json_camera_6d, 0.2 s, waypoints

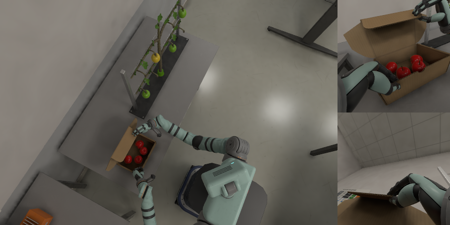R -200 131 1400, -82 54 -18, -2 -35 -94, 0, tips 6 36 103, 18 41 104, 4 50 108. L -170 352 1467, 23 -18 96, 89 43 -13, 0, tips 13 -35 104, 18 -43 106, 2 -44 104. Base. Camera 1576, 1 -32 -95
{"right": {"position": [-0.200, 0.131, 1.400], "rotation": [0.573, 0.764, -0.297, -0.025, -0.346, -0.938], "gripper": 0.000, "thumb": [0.006, 0.036, 0.103], "index": [0.018, 0.041, 0.104], "middle": [0.004, 0.050, 0.108]}, "left": {"position": [-0.170, 0.352, 1.467], "rotation": [0.385, -0.886, -0.258, 0.894, 0.427, -0.133], "gripper": 0.000, "thumb": [0.013, -0.035, 0.104], "index": [0.018, -0.043, 0.106], "middle": [0.002, -0.044, 0.104]}, "base": [0.000, 0.000, 0.000]}

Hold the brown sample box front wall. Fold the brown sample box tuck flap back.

{"right": {"position": [-0.198, 0.130, 1.400], "rotation": [0.571, 0.755, -0.323, -0.065, -0.351, -0.934], "gripper": 0.000, "thumb": [0.013, 0.067, 0.085], "index": [0.015, 0.020, 0.091], "middle": [0.004, 0.027, 0.095]}, "left": {"position": [-0.171, 0.352, 1.467], "rotation": [0.385, -0.887, -0.255, 0.894, 0.427, -0.135], "gripper": 0.000, "thumb": [0.018, -0.068, 0.081], "index": [0.015, -0.015, 0.089], "middle": [0.004, -0.033, 0.098]}, "base": [0.000, 0.000, 0.000]}
